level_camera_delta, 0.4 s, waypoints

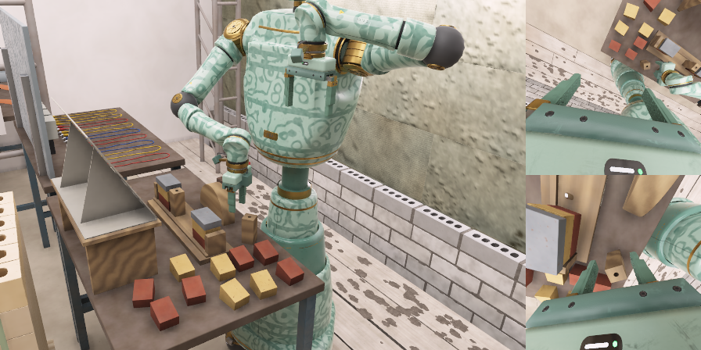R -67 677 1277, 0 100 0, 42 0 91, 58. L 118 296 1080, 0 100 0, -75 0 67, 110. Base. Camera 800, 1 41 91, 100 -2 0

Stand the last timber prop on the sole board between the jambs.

R542510476499487500500 L500500500500500500500 B500500500
